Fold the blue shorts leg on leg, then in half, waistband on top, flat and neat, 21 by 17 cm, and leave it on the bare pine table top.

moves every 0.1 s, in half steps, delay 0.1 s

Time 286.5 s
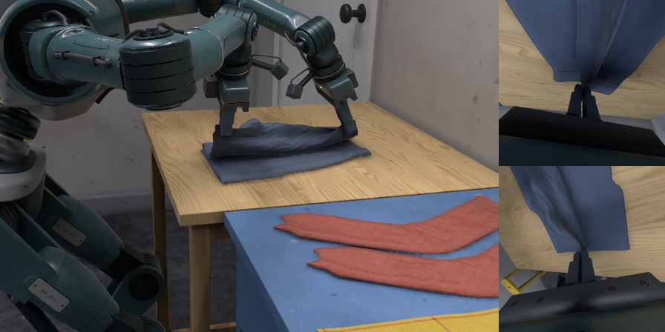C520 R491588531490592537523538411003e471541440 L555595567539590518475492596005e483532609

R508526473508500501500 L504510489502500501500
R506526474506500502500 L504508489503500499500
R505522476506500502500 L502508488504500500500
R506520479 L501508492
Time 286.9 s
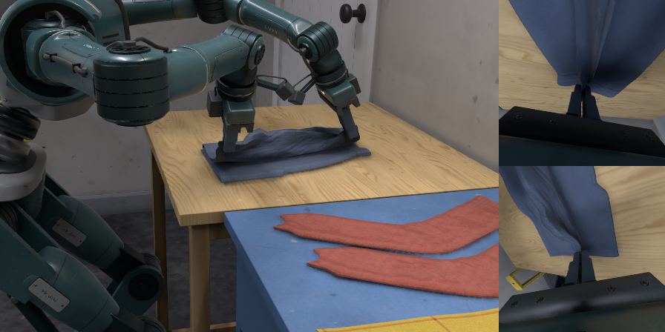C520 R493594526489590542523543413003e465544435 L556597565538590520475489596005e483534605

R505518481504500501500 L501508492502500501500
R505516482 L502506494502500501500
R504514484502500501500 L502504494
R502512488502500501500 L502502494502500501500
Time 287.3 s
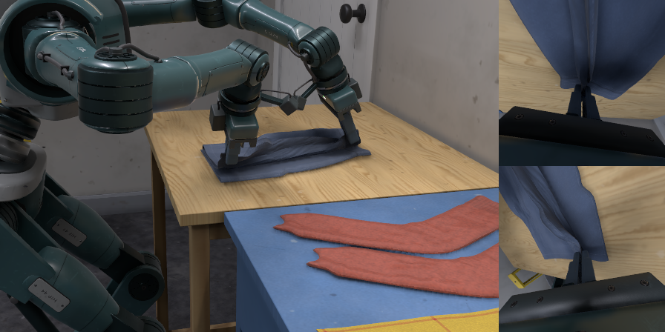C520 R494597522488589544522545414003e462545433 L556599563538590521475488596005e482535602

R501506492 L501502496
R501504496 L501502498
R501502498
hold
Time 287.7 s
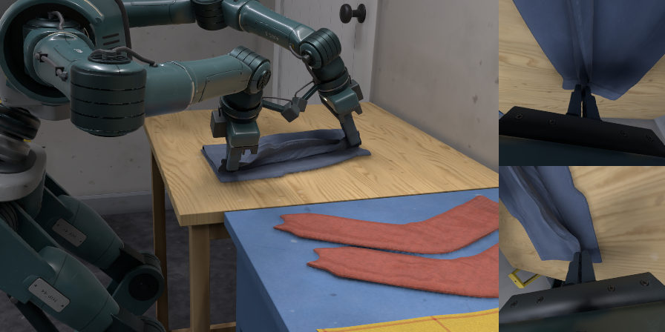C520 R494599520488589545522546414003e461545433 L556599562537590522475487596005e482536601

hold
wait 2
R500500500502500501533 L500500500503502499529
R498498499
R498498499503500499500
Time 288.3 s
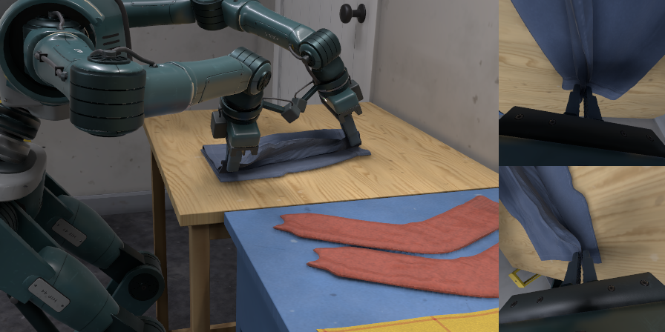C520 R494599520488588545522547414015e460545432 L556599562538590523475486596018e482536601

R500498500 L500498500
R501498498 L500496500
R501498496 L501496498498500499500
R501498496 L499496497
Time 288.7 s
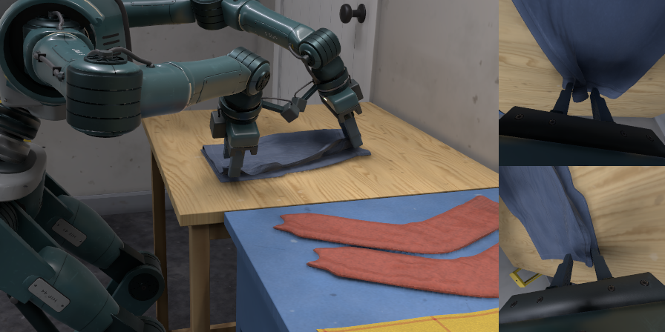C520 R494598520488588546523547415036e459545432 L556599562538590522476487596034e482536601

R501498496 L499496497496500499500
R501496492497500501500 L501492496496500500500
R502496488496500500500 L502490494494500500500
R503498486496500499500 L501490492494500498500
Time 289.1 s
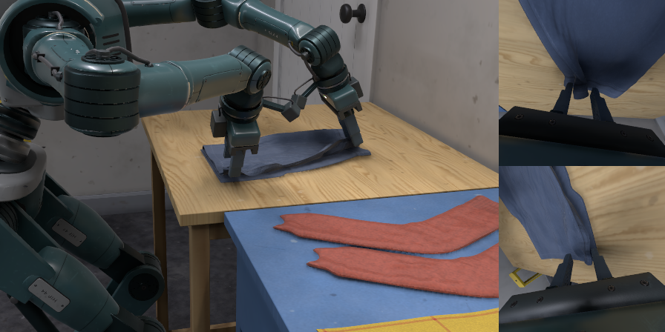C520 R494598518488589545522546414036e459545432 L557597561539590519476490596034e482535602

R504498484496500499500 L504490491494500498500
R505496482494500498500 L504490489494500498500
R505496481494500498500 L503492486494500500500
R506496479494500498500 L504492484494500500500
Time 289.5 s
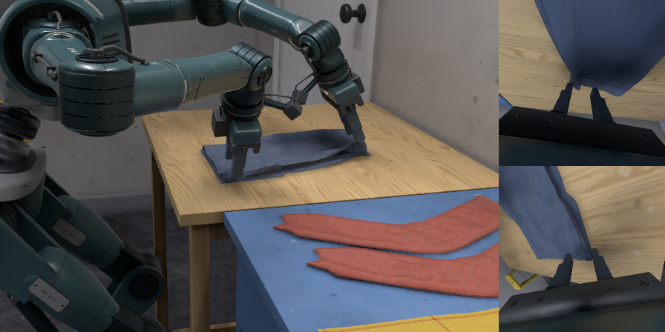C520 R495597514489590542523543413036e457545431 L557595559540590515475494597034e482534602

R507496477 L505492482493500497500
R506496479494500500500 L504492484494500498500
R505496482494500500500 L502490488496500499500
R504492491494500498500 L501488492
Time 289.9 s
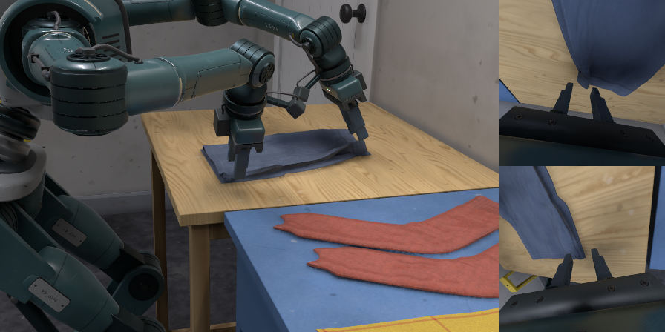C520 R496596510490592538523539411036e456544430 L558593556541591512475499597034e482534601

R501490496493500497500 L501486496498500499500
R502486501492500499500 L500486500
R502482501492500499500 L499484504
R504478501493500497500 L499482504
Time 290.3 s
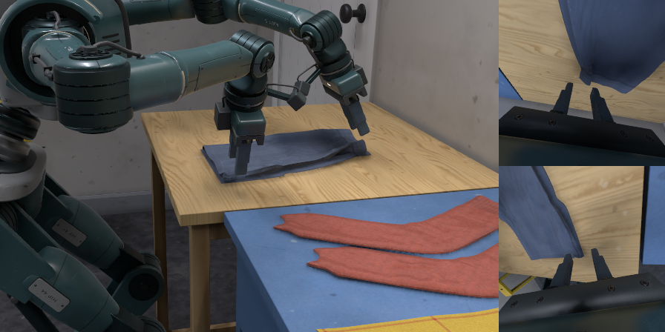C520 R497593509491594533524534409036e457544431 L558590556541591511475499597034e482532601

R505474504493500497500 L499480504
R507468505490500498500 L498480506
R507464505490500498500e521480512 L499480508
R507460505490500498500 L499478508
